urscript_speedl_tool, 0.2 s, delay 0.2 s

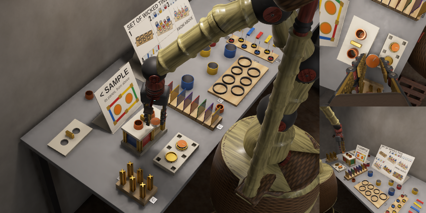R 14 1213 1052, 3 99 13, 98 0 -20, 35. Base. Camera 1398, 2 74 68, 100 -2 0

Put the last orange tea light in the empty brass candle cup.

speedl(in_tool([-0.083, 0.117, 0.161, 0.00, 0.00, 0.00]), a=5)
rq_move(205)
set_base([0.000, 0.000, 0.00])
